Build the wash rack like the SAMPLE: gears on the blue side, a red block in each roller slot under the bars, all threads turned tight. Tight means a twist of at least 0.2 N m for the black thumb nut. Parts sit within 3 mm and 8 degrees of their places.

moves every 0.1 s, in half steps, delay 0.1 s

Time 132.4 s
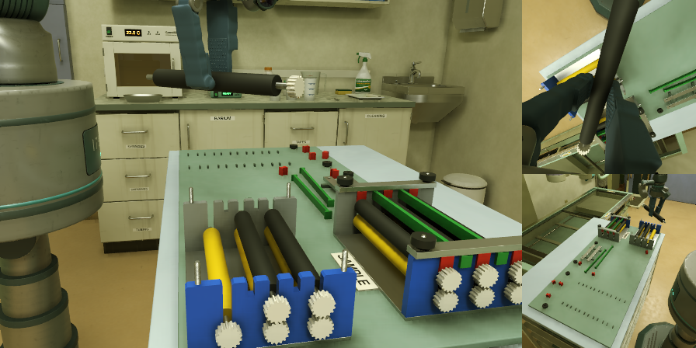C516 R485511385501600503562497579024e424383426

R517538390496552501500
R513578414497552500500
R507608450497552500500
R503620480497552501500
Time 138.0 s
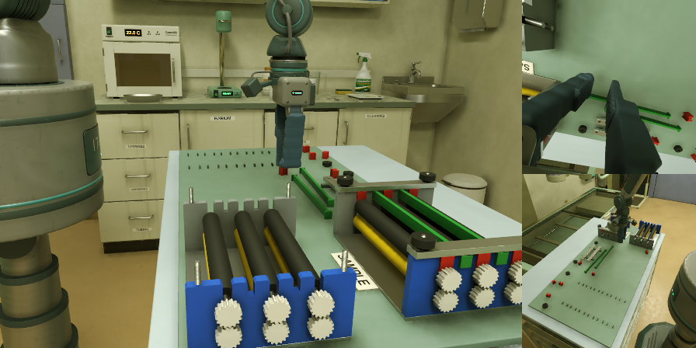C516 R512548431500600499475500597024e457405439

R539504624501414498500
R540504622502414501500
R541504623502414501500
R541504623501414499500
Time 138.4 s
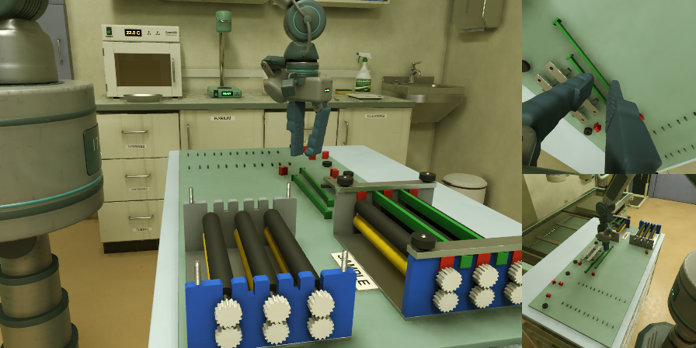C516 R521550458499600499422500562024e462409455

R539504623502414499500
R538502623502414499500
R539502622502414499500
R539504623502414498500
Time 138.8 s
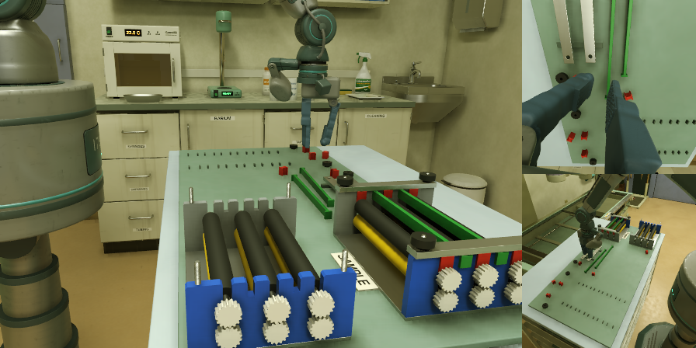C516 R530551484500600499400500502024e465416470

R539504622502414498500
R539504621500414498500
R538506621501414498500
R537510618501416498500
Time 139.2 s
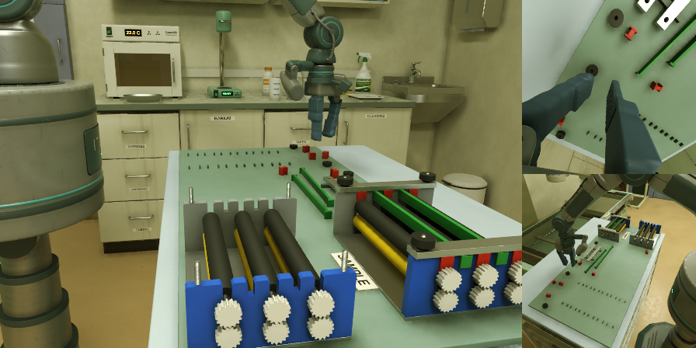C516 R539552510500600499419499442024e467427484

R534520602501426498500
R528530581502442499500
R515534548502464499500
R506528520502484499500
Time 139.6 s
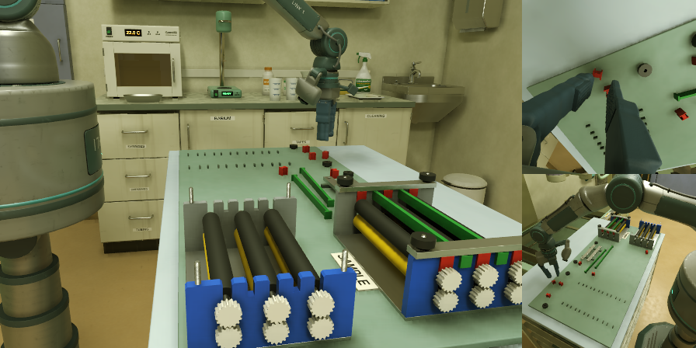C516 R546559532500600499458499409024e470447497

R501514502
hold
hold
hold
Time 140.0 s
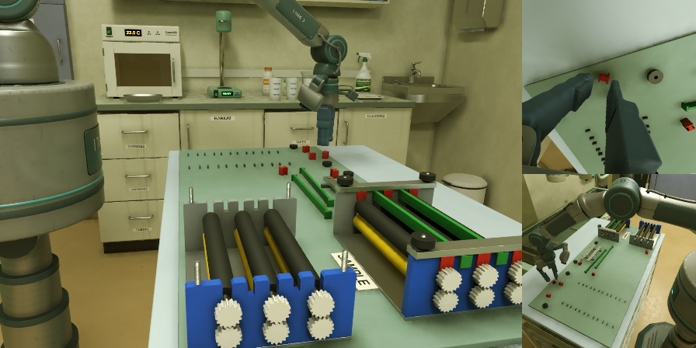C516 R546561532500600500460500408024e470450497

hold
R499496494
R499496492
hold
hold
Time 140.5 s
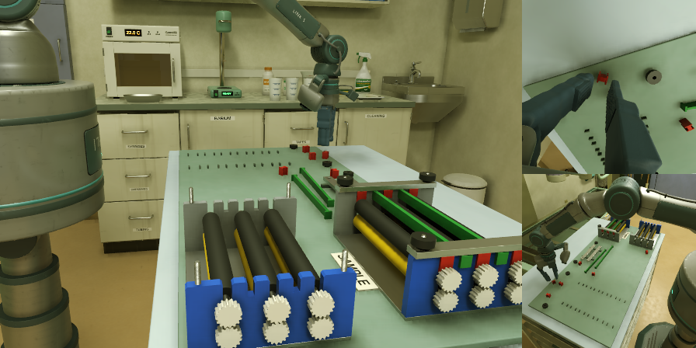C516 R546561532500600500460500408024e470449497

hold
R499504498
R502514499
R504528498500498500500
R502534499
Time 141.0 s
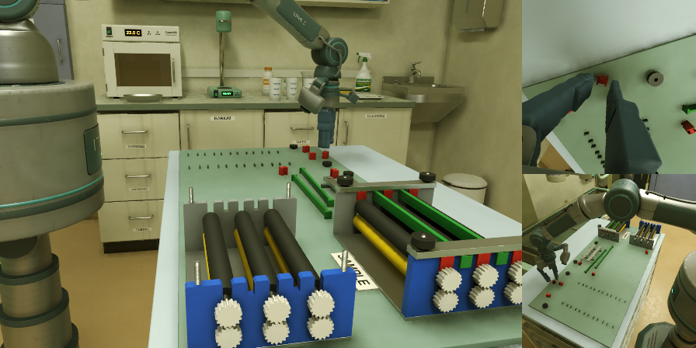C516 R547564532500600500460500408024e471451497

R499530498
R497518499
R497508499
R500502500
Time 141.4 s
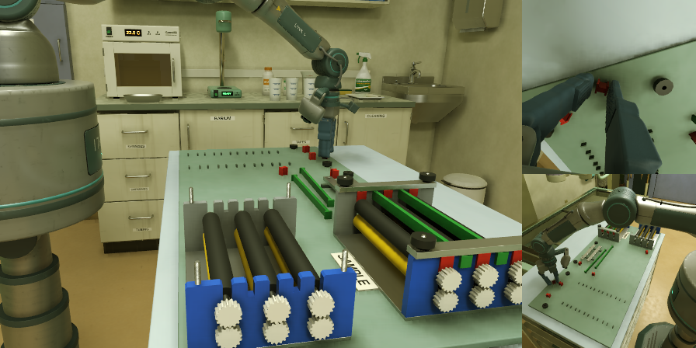C516 R547570532500600500461500408024e472457497

R500498500
hold
hold
R497496499500500500488
hold
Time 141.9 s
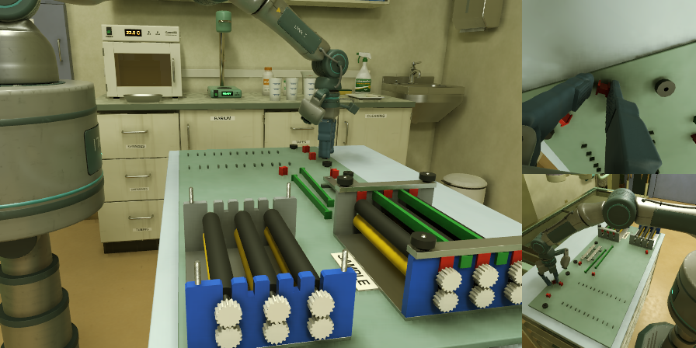C516 R548570532500600500461500408024e472458497

hold
hold
R497496497500500500493
hold
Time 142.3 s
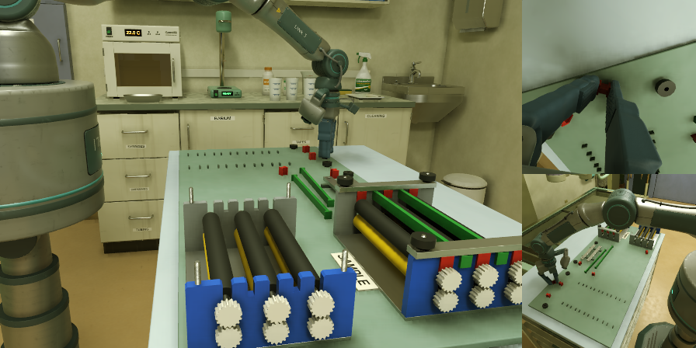C516 R548570532500600500461500408016e472458497

hold
R498496496502500499504
hold
hold
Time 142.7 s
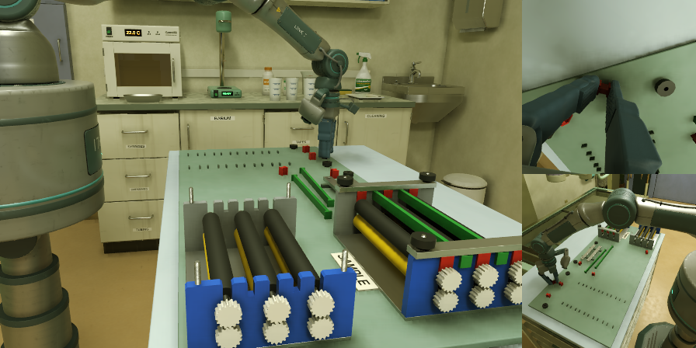C516 R548570532500600500461500408016e472458497

R497498499
hold
hold
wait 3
R497496499
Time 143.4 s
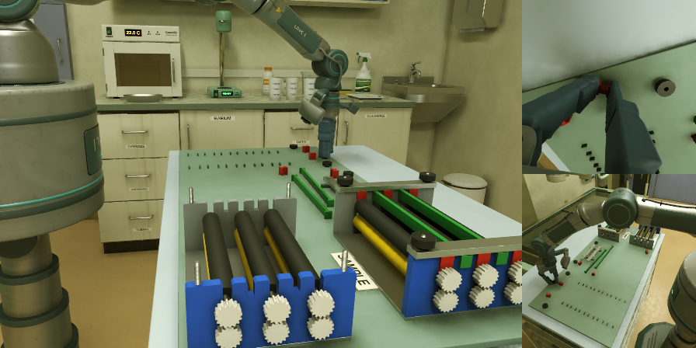C516 R547570532500600500461500408016e472458497

hold
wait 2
R497484497
R497466497500502500500
R497434499500508500500
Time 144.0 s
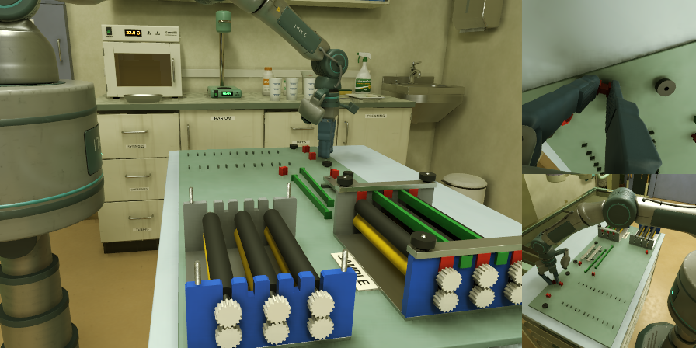C516 R547568532500600500460500408016e471455497

R497410497498514501500
R497386497498524501500
R494376492500532500500
R490374474501536502500
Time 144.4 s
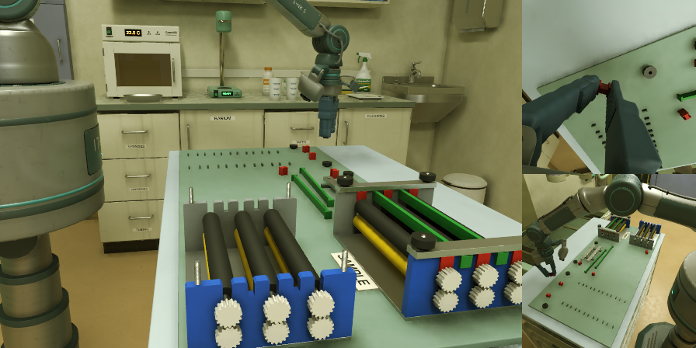C516 R547552532500600500451500413016e469444496

R484386449499538503500
R475416416500538503500
R466448391498538501500
R464474377500538500500
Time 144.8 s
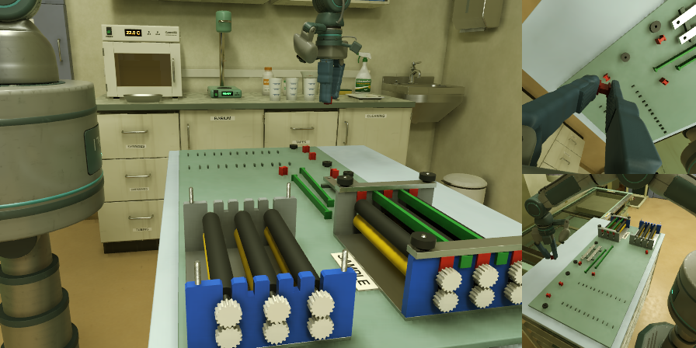C516 R544529523500600500429500430016e464424489

R464486374499538502500
R462490374499538502500
R462490374499536502500
R461490374499536502500
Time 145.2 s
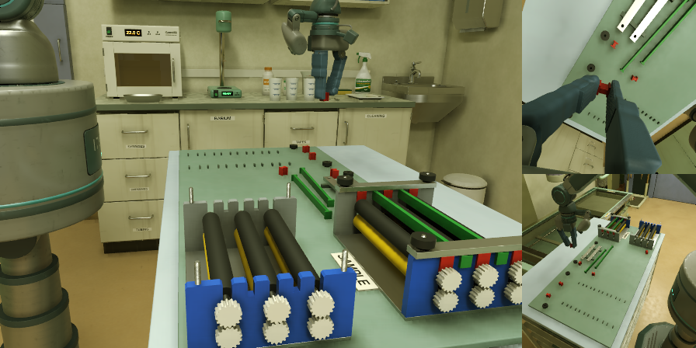C516 R537525496500600500412500453016e458409476

R462490372499538502500
R462490374499538502500
R462490374498538501500
R463490375498536502500
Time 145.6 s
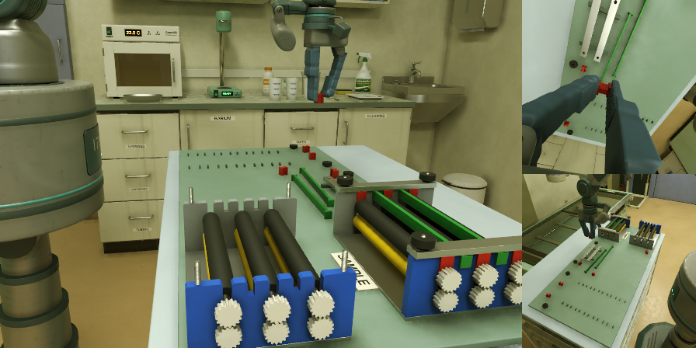C516 R529523469499600501402499479016e454400462

R463490376498536502500
R461490375498538500500
R462488376498538500500
R461488376498538502500
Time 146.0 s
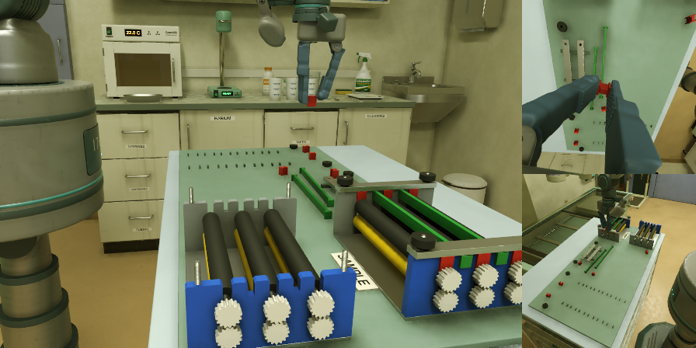C516 R521522442499600501400499507016e449395449

R462490376498538502500
R463490377498536500500
R461488376498536501500
R461488378498538501500
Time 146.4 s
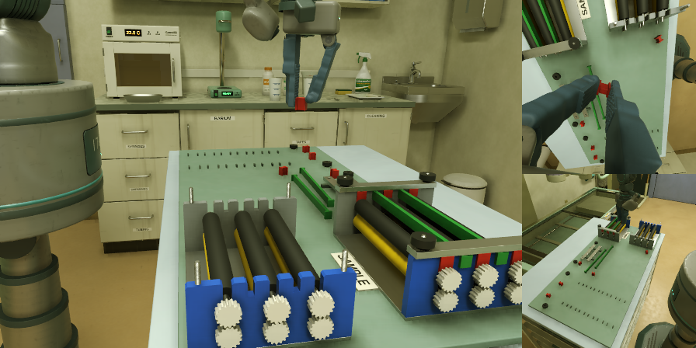C516 R513520416499600501406498534016e444393436

R462490377498538501500
R464490376498536501500
R463490376500536500500
R462488376500538500500
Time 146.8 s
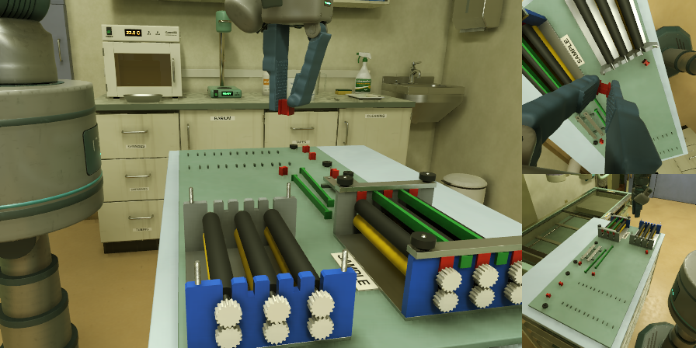C516 R505518389498600502419498559016e440394423

R461488378498538501500
R460490378499538501500
R463492378499536502500
R464508381497536500500
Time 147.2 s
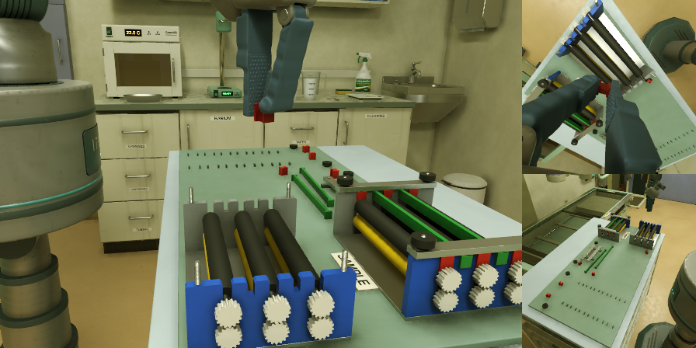C516 R497516362499600503439497579016e436398410

R467534391497538501500
R476572423498538499500
R486602454498536499500
R494610483498530499500
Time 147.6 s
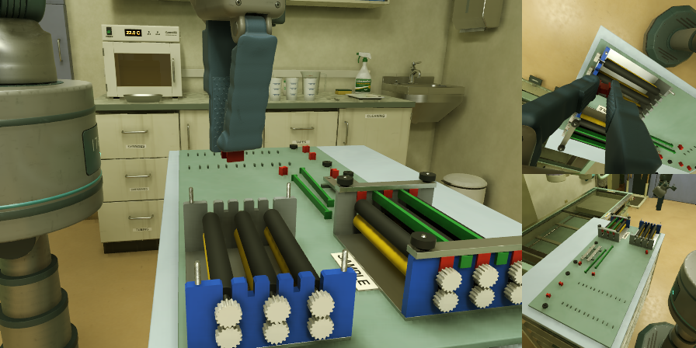C516 R491524340499600504464496593016e436408396

R499598498498524499500
R499568504498516500500
R499540504
R497516504500502498500
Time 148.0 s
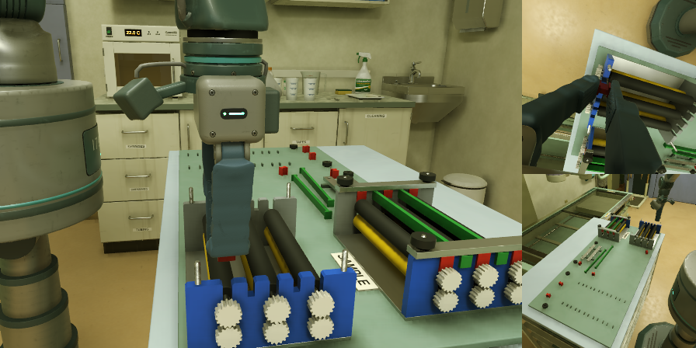C516 R490545337499600503482497598016e440419390

hold
hold
hold
hold
R500498502
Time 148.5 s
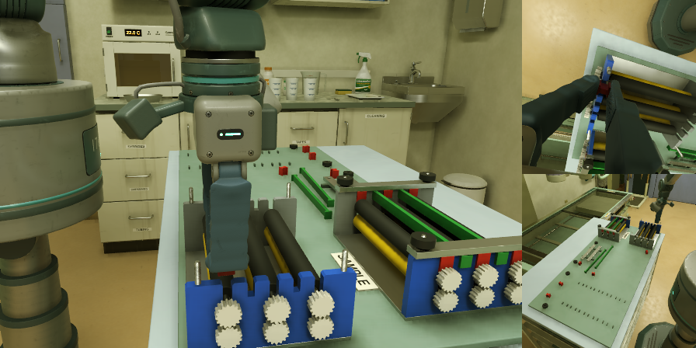C516 R490547337500600503482497598016e440420389

R499498504
hold
R497496504
hold
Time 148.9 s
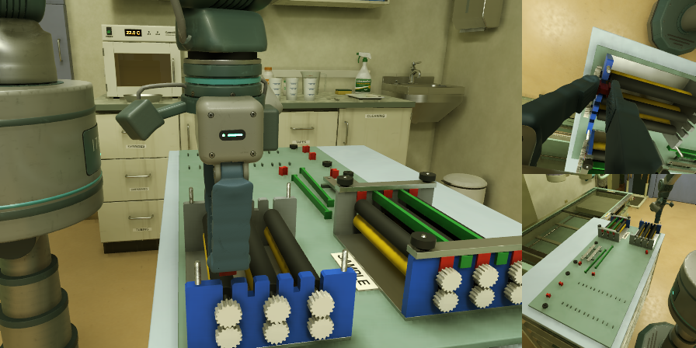C516 R490547338500600503482497598016e441420389

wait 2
R498500502
R498502502
R498504502
R498504500498498500500
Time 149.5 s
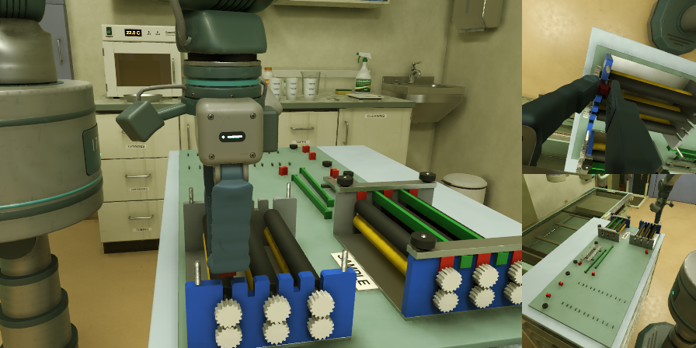C516 R490548338500600503482497598016e441421389

R498504500
R498504502500500500500
R498506502
R498506502
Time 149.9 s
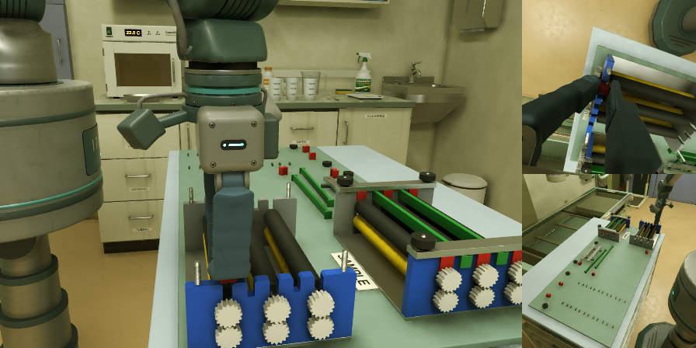C516 R490550338500600503482497598016e441422389

R498508502
R498508502
R498510502
R498508502
